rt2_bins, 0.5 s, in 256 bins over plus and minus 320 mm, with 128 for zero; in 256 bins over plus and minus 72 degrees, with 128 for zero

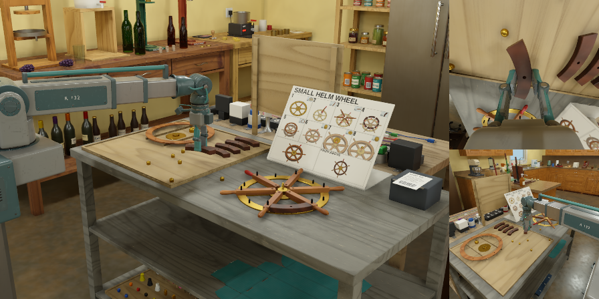R 667 -166 81, 0 0 -100, 97 26 1, 28. Camera -557 -1486 703, 67 66 -33, 70 -72 0

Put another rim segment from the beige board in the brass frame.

0 116 94 128 128 128 195 209
